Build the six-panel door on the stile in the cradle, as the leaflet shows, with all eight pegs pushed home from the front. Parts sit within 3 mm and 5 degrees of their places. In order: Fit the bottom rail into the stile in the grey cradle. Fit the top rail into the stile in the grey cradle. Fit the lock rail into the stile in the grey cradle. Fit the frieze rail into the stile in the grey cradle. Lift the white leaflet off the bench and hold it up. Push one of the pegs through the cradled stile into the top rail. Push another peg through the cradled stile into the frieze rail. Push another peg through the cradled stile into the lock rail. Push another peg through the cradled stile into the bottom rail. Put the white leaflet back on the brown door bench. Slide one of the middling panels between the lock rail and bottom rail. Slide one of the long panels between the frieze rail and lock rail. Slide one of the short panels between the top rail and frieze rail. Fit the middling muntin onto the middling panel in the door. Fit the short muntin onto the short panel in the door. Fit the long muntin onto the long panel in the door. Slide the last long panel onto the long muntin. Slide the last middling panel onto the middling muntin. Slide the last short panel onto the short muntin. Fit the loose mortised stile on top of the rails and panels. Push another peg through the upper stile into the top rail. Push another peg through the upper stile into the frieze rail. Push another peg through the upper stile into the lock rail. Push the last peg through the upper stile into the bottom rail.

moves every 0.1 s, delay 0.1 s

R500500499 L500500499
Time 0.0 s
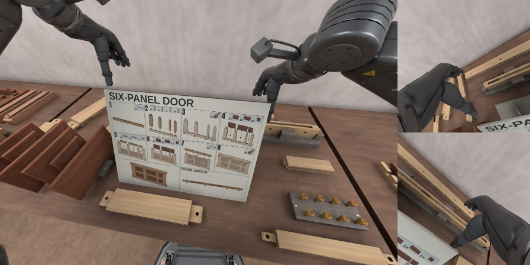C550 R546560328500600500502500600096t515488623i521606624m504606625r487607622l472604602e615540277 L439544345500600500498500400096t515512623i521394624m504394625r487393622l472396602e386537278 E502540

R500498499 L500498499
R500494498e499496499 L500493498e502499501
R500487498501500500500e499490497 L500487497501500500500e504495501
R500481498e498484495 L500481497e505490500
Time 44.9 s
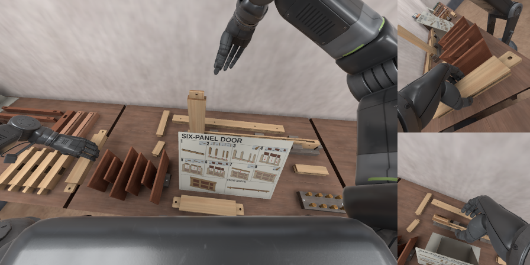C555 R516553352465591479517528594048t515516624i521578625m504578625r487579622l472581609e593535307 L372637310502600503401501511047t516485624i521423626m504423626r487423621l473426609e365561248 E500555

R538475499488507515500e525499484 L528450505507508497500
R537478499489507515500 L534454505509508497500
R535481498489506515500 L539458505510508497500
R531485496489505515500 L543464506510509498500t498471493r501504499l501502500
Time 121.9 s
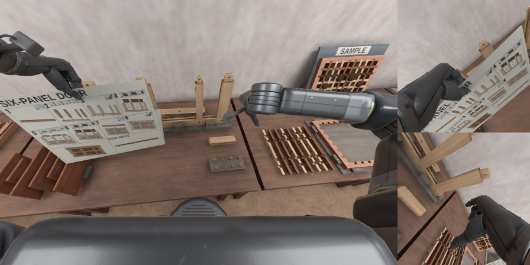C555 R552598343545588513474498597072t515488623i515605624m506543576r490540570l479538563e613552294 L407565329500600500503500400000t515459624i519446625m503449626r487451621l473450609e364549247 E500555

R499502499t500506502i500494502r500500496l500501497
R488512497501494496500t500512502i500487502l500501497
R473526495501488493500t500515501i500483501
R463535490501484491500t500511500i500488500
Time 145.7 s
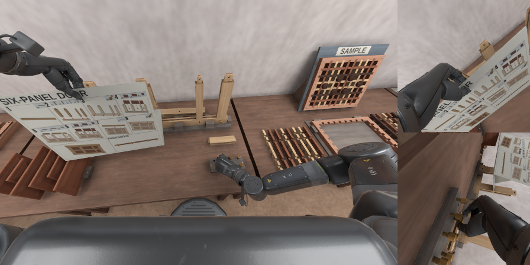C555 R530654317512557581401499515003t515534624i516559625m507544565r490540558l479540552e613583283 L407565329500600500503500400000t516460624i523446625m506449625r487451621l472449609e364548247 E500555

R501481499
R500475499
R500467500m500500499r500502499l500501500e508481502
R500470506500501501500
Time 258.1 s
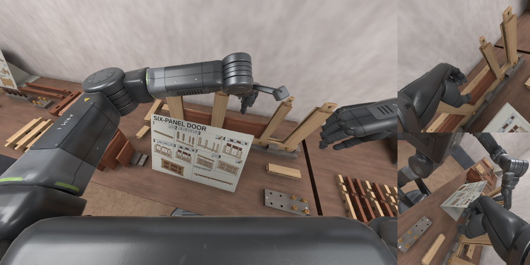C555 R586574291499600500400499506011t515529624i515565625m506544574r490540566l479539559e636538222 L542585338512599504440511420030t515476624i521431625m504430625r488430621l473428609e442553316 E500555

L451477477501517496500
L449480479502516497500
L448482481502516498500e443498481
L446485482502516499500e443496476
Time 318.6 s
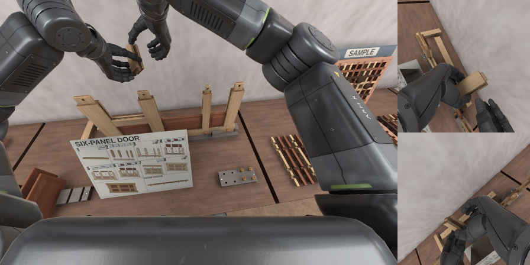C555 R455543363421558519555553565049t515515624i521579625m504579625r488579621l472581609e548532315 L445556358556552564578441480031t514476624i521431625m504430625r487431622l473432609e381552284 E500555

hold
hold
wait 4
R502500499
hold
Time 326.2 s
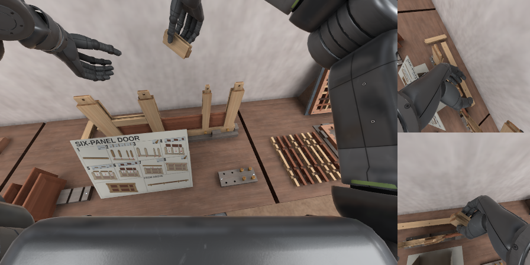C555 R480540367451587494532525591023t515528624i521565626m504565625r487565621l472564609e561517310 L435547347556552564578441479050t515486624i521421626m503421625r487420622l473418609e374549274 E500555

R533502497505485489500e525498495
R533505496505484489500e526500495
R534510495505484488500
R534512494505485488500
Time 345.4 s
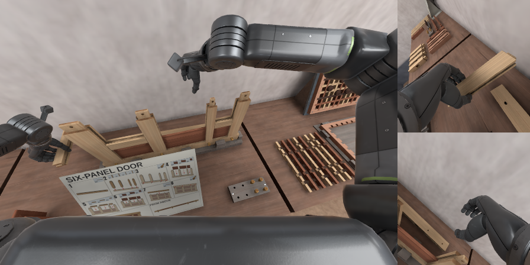C555 R490567348487597522452475584048t515515625i521578626m504578625r487579622l472581609e588530308 L348630315512598514598487513031t516478624i521432625m504432625r487431622l473434609e363551238 E500555

R480481480518492501500 L532463516512513491500
R483480481518493500500e489488501 L534465516512514491500
R485479483519494499500 L536467516511515492500
R487478486519494498500 L538468517511516492500e500498491
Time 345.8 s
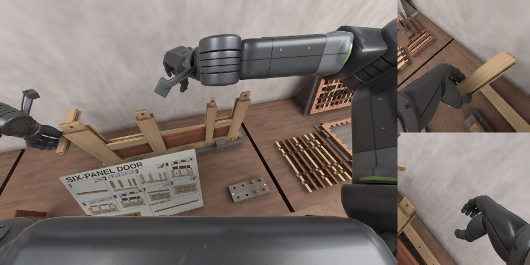C555 R482560341482590541444457570048t515515625i521578626m504578625r487579622l472581609e584528309 L359616321525593525597475494031t516478624i521432625m504432625r487431622l473434609e363544231 E500555

R489480489519495497500 L540470518510516493500
R491483494519496496500 L542471519510517493500t498478494m500504499
R492489500519496496500 L544473518508518494500
R492501513517497496500 L545474518507518494500
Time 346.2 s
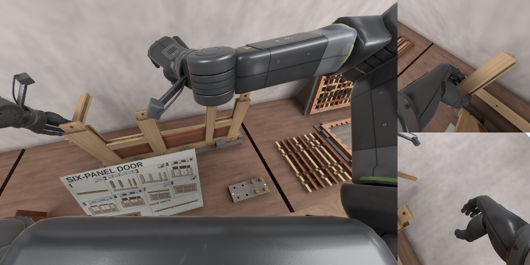C555 R476550336481574564437441550048t515515625i521578626m504578625r487579622l472581609e579523310 L377602330543585531588468465031t516478624i521432625m504432625r487431622l473434609e363544229 E500555

R492512523514498496500e493511506 L548475518506518495500
R494517525508499497500e494511505 L549477518505519495500
R496515519e497510504 L551479517503520495500
R499509510e498506502 L552480516501520495500
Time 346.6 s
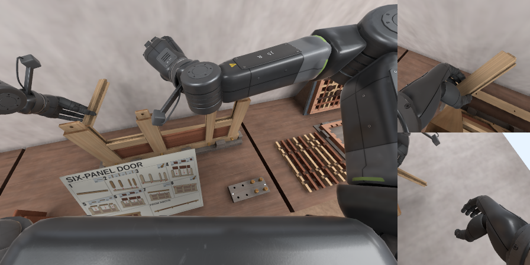C555 R472552344482561577432436535048t515515625i521578626m504578625r487579622l472581609e575526311 L397591337556579525573466441031t516478624i521432625m504432625r487431622l473434609e363547235 E500555

L553481515499519496500
R502501500 L553483515497519496500
L555484514495519496500
L556485514493518496500
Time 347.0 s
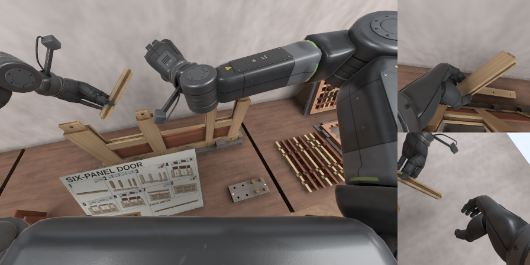C555 R471554346482561577432436535048t515515625i521578626m504578625r487579622l472581609e575527312 L418583343566575507552461424031t516478624i521432625m504432625r487431622l473434609e365554251 E500555

L557485513491517496500
L555484513490515496500
L554482512490513497500e532498553
L553479513491510497500t497478495i499513497
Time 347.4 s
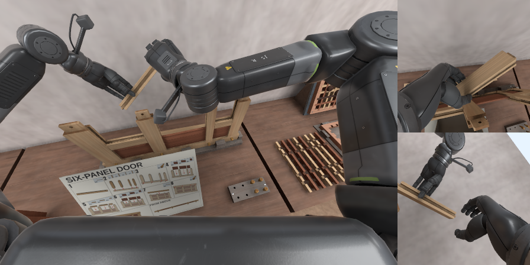C555 R471554346482561577432436535048t515515625i521578626m504578625r487579622l472581609e575527312 L440576348569570482530449419031t516478624i521432625m504432625r487431622l473434609e374559274 E500555

L549477513492508497500
L531485508495505498500
L512494502
hold
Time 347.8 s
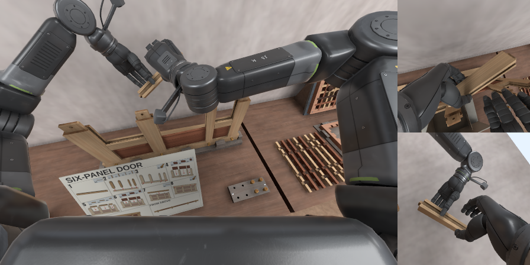C555 R471554346482561577432436535048t515515625i521578626m504578625r487579622l472581609e575527312 L459568352568565465518439423031t515478624i520432626m504432625r487431622l473434609e387556292 E500555

hold
hold
hold
hold
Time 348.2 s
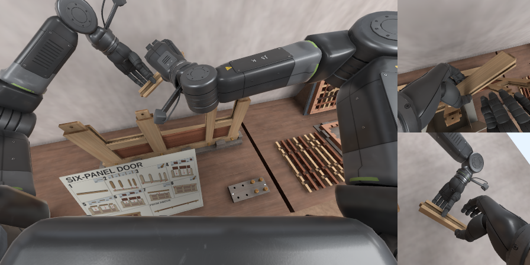C555 R471554346482561577432436535048t515515625i521578626m504578625r487579622l472581609e575527312 L459568352568565465518439423031t515478624i520432626m504432625r487431622l473434609e388556292 E500555

hold
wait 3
L500500498
hold
hold
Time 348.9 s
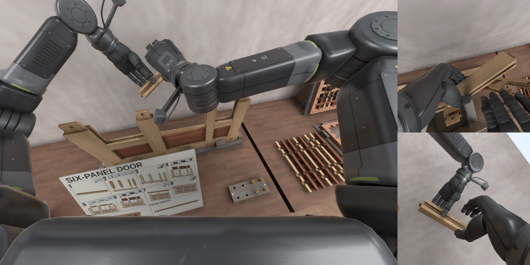C555 R471554346482561577432436535048t515515625i521578626m504578625r487579622l472581609e575527312 L459568352568565466518439423031t515478624i520432626m504432625r487431622l473434609e387556292 E500555

hold
R501503505497498501500
R500506511495497502500
R499511517496498502500
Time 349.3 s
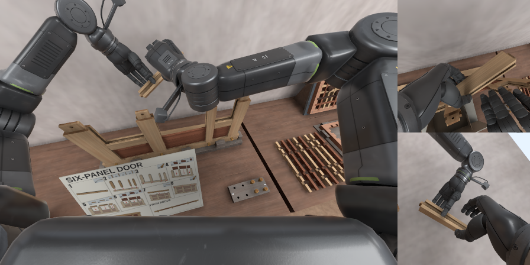C555 R471555348480563575432436536048t515515625i521578626m504578625r487579622l472581609e576528312 L459568352568565466518439423031t515478624i520432626m504432625r487431622l473434609e387556292 E500555

R497515517
R496516516
R496513513
R498508508
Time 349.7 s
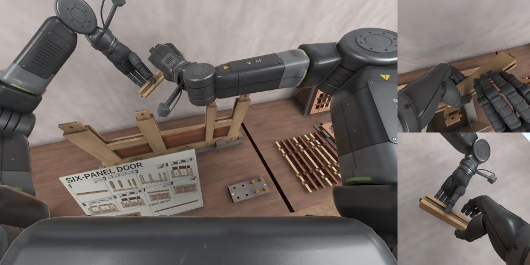C555 R470560355479565573432436536048t515515625i521578626m504578625r487579622l472581609e576533313 L459568352568565466518439423031t515478624i520432626m504432625r487431622l473434609e387556292 E500555

R499504503 L501500499
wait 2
R501500499
Rt500507500i500495500m500495500r500495500l500496500
hold
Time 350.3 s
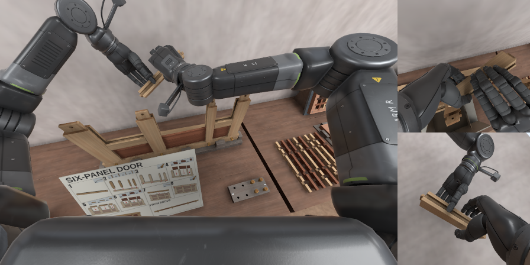C555 R469562357479564573432436536048t515515625i521578626m504578625r487579622l472581609e575535313 L459568352568565466518439423031t515478624i520432626m504432625r487431622l473434609e387556292 E500555

Rt500507499i500495500m500495500r500495500l500496500
Rt500506499i500494500m500495500r500495500l500496500
Ri500494500m500495500r500495500l500496500
Rt500503500i500494500m500495500r500495500l500495500
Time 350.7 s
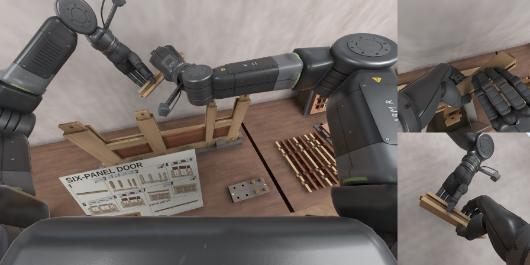C555 R469562357479564573432436536033t515524624i521571626m504572625r487573622l472575609e575535313 L459568352568565466518439423031t515478624i520432626m504432625r487431622l473434609e387556292 E500555

Rt500503500i500494500m500495500r500495500l500495500
Rt500500501i500494500m500495500r500495500l500495500
Rt500498500i500499499m500495500r500495500l500494500
Rt501508498i500495498m500499499r500494500l500493500
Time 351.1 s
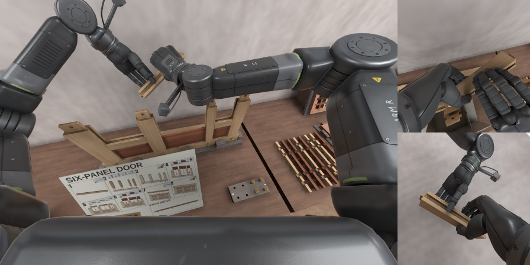C555 R469562357479564573432436536026t515525625i521565626m504566625r487566622l472569609e575535313 L459568352568565466518439423031t515478624i520431626m504432625r487431622l473434609e387556292 E500555

Rt501518495i500492498m500499499
Rt502525492i500489497m500497498r501496499 Lm501503499r501504499l500502499
Rr501495498l501498499
Ri499488496m500495498l501497499
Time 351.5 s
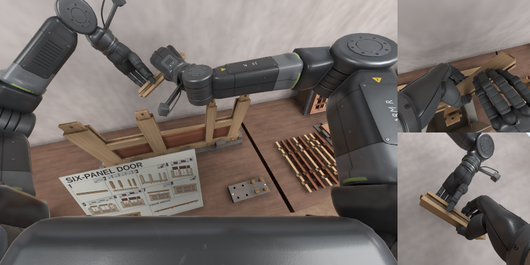C555 R469562357479564573432436536024t515526624i521564625m504565625r487564623l472563610e575535313 L459568352568565465518439423031t515478624i520431626m504432625r487431622l473434609e387556292 E500555

hold
Rm500496499r500496499l500499500
Rt501523493
Lt499483496i500510498m500502500r500503499l500501500
Lt499494499i500503499m500501500r500501500
Lt500501500i500499500m500499500r500499500l500499500
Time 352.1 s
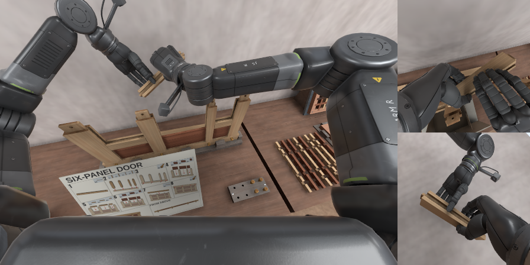C555 R469562357479564573432436536023t515526624i521564625m504564625r487563622l472563609e575535313 L459568352568565465518439423031t515478624i520431626m505432625r488431622l473434609e387556292 E500555

Lt500501500i500499500m500499500r500499500l500499500
Lt500501500i500499500m500498500r500498500l500498500
Lt500502500i500498500m500497500r500497500l500497500
Lt500505500i500493500m500494500r500493500l500493500
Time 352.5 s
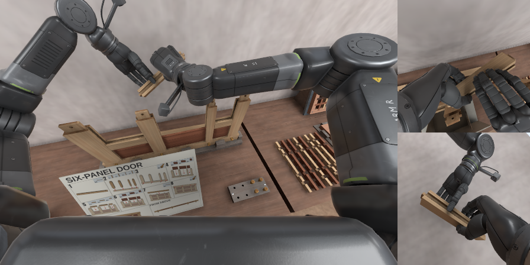C555 R469562357479565573432436536023t516526624i521564625m504564625r487563622l472563609e575535313 L459568352568565465518439423036t515480625i520429626m504430625r488429622l473432609e387556292 E500555

Lt500507500i500491500m500492500r500491500l500489500
Lt500504500
Li501498500l500494500
Ll500497500
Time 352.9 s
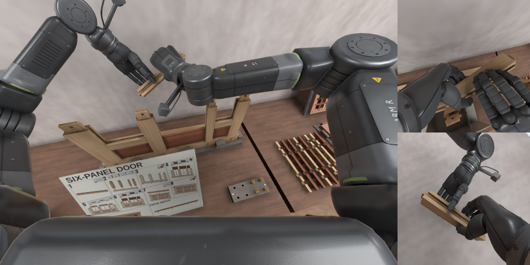C555 R469562357479564573432436536023t516526624i521564625m504564625r487563622l472562609e575535313 L459568352568565466518439423050t515486625i520420626m504421626r488420622l473420609e387556292 E500555

hold
hold
hold
hold
Rt500523493r501495498l500499500
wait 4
L492493503
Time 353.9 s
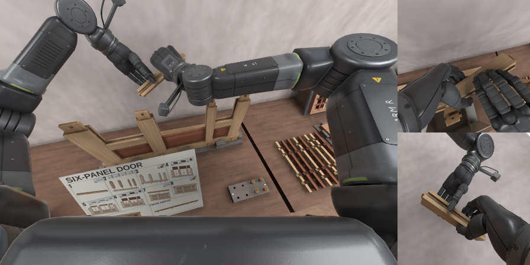C555 R469562357479564573432436536023t516526624i521564625m504564625r488563622l472562609e575535313 L459568352568565466518439423050t515486625i521421626m504421626r488420622l473418609e387556292 E500555

L484484508
L476476512
R500499497499500500500 L475475512
R497494488494504500500e491485499 L480481509
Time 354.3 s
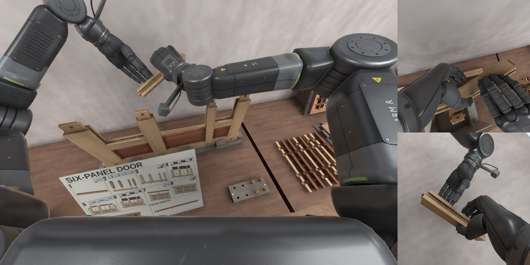C555 R469562357479564573432436536023t516526624i521564625m504564625r488563622l472562609e575535313 L454564354568564466518439423050t515486625i521421626m504421626r488420622l473418609e388553292 E500555

R493488477489508500500t499523493r500496499l500499500e481476499 L489489505
R489484472485511500500e473474499
R488483473484511500500e471476498 L499498499
R490485477484511500500e474479497
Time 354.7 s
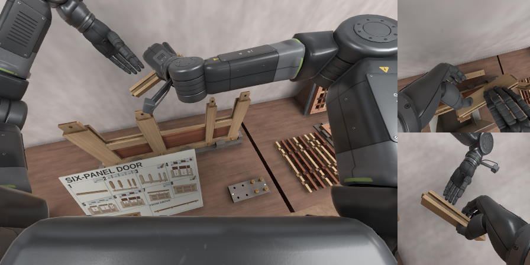C555 R467559351484572568435441547023t516526624i521564625m504564625r487563622l472562609e569527313 L447557358568564465518439423050t515486625i521421626m504421626r488420622l473418609e388549293 E500555

R495487479484511500500e478482496
R501489482484511500500e484485496
R506491484483511500500
R513495487483510501500
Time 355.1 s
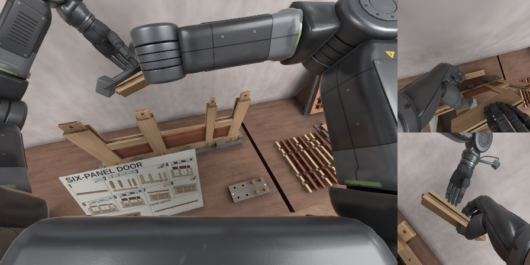C555 R464553340494587549446456572023t516526624i521564625m504564625r487563622l472562609e560520312 L447557358568565466518439423050t515486625i521421626m504421626r488420622l473418609e389550293 E500555

R519498490483510501500
R526502493483510500500
R531505495483509500500t498523493i500488497l501499500
R536512497483509500500
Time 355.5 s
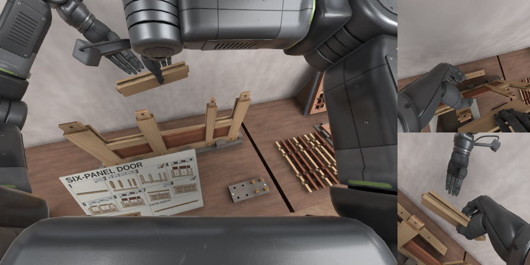C555 R471553336499596526457476587023t516526624i521564625m504564625r487563622l472562609e561519311 L447557358568565466518439423050t515486625i521421626m504421626r488420622l473418609e388550293 E500555

R538519499483508500500e528512500
R528530500487506499500e522514501
R516536500492504499500
R505527499
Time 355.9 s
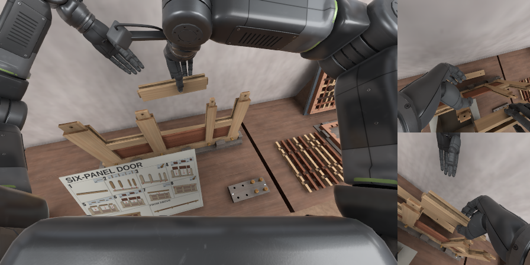C555 R485560335501600504468496595023t515527624i521564626m504564625r487563622l472562610e571524311 L447557358568565466518439423050t515486625i521421626m504421626r488420622l473418609e388550293 E500555

hold
R501500499500500500500
hold
hold
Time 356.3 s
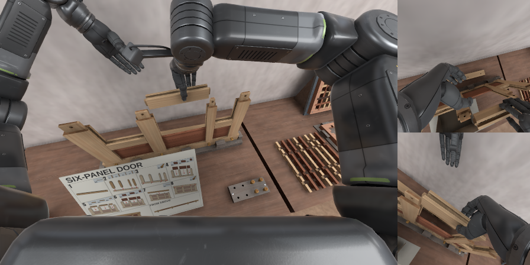C555 R486567334502600501469500595023t515527624i521564626m504564625r487563622l472562610e572527312 L447557358568565466518439423050t515486625i521421626m504421626r488420622l473418609e388550293 E500555

hold
hold
R500504499500500502500
R500507499500499503500
R501513499
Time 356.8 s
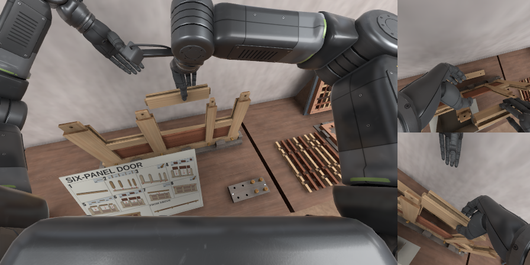C555 R486567334502600501469500595023t515527624i521564626m504564625r487563622l472562610e573528312 L447557358568565466518439423050t515486625i521421626m504421626r488420622l473418609e388550293 E500555

R501516499
R501518498
R501516498
R501510499
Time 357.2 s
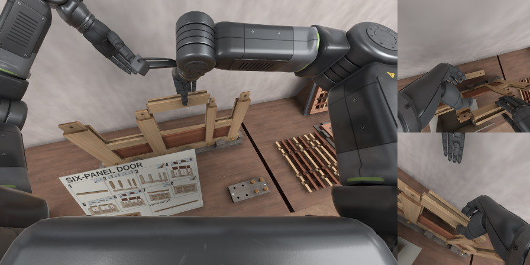C555 R486573334499600501468499595023t515527624i521564626m504564625r487563622l472562610e574532313 L447557358568565466518439423050t515486625i521421626m504421626r488420622l473418609e388550293 E500555

hold
R500501499t497523492m501497499r501495498l500498499
hold
hold
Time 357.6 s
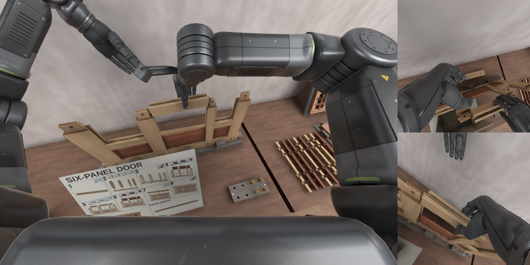C555 R486576334499600501468499595023t515527624i521564626m504564625r487563622l472562609e574533313 L447557358568565466518439423050t515486625i521421626m504421626r488420622l473418609e388550293 E500555

hold
hold
R502501499499500503500
R503502499499500505500
R503505499
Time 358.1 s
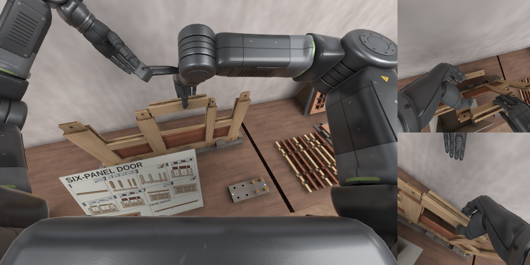C555 R486576334497600500468499595023t515527624i521564626m505564625r488563622l472562609e575534313 L447557358568565466518439423050t515486625i521421626m504421626r488420622l473418609e388550293 E500555

R502506499
R502505499
R502503499
R502502499500500499500
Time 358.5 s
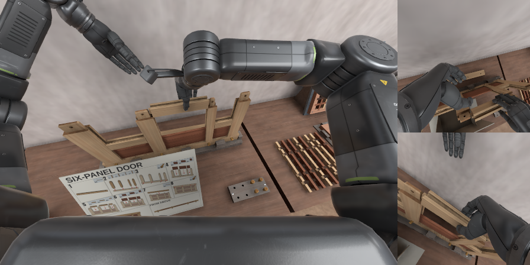C555 R487578334495600500468499595023t515527624i521564626m505564625r488563622l472562609e576536313 L447557358568565466518439423050t515486625i521421626m504421626r488420622l473418609e388550293 E500555

R501503499500500498500
R500503499501500498500
R499504499501500498500
R499507498
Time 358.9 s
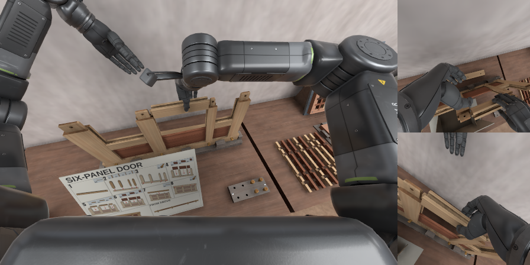C555 R487579335497600500468499595023t515527624i521564626m505564625r488563622l472562609e576536313 L447557358568565466518439423050t515486625i521421626m504421626r488420622l473418609e388550293 E500555

R500509499
R501507499
R501503499
hold
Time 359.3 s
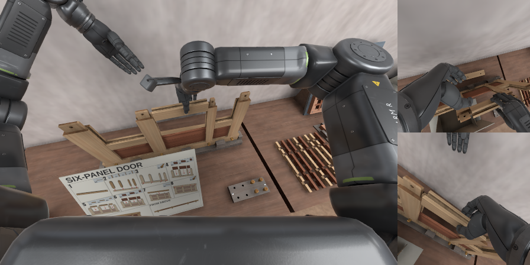C555 R487582335498600500468499595023t515527624i521564626m505564625r488563622l472562609e575537314 L447557358568565466518439423050t515486625i521421626m504421626r488420622l473418609e388550293 E500555

hold
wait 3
R500518499
R500536498500501500500e499516502
R500546498
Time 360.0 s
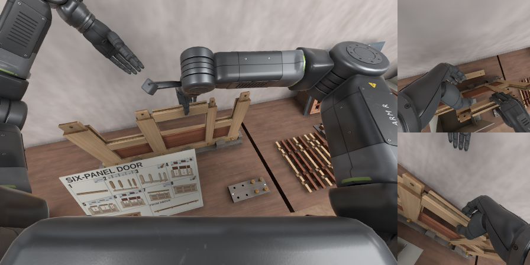C555 R486587335499600500468499595023t515527624i521564626m505564625r488563622l472562609e575539314 L447557358568565466518439423050t515486625i521421626m504421626r488420622l473418609e388550293 E500555

R501544499
R501545499
R501543499
R501532498e498516500
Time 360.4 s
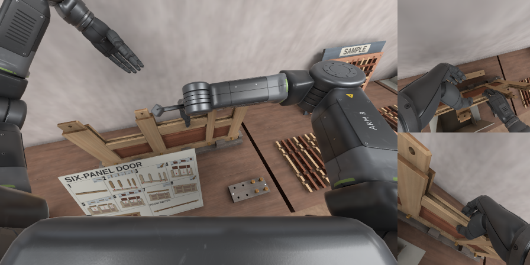C555 R486604334499600500469499595023t515527624i521564626m505564625r488563622l472562609e574548315 L447556358568565466518439423050t515486625i521421626m504421626r488420622l473418609e389549293 E500555

R501520499l501499500
R500510499
R500507499
R501504499
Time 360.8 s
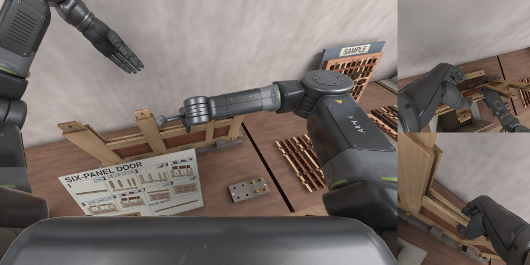C555 R486612334498600500469499595023t515527624i521564626m505565625r488563622l473562609e574553315 L447556358568565466518439423050t515486625i521421626m504421626r488420622l473418609e389549293 E500555

R501502499
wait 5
Rt499512497i500494498m500499500r500498499l500499500
Rt499500500i500499500m500499500r500499500l500500501
Rt500499500i500501500m500501500r500501500l500501500
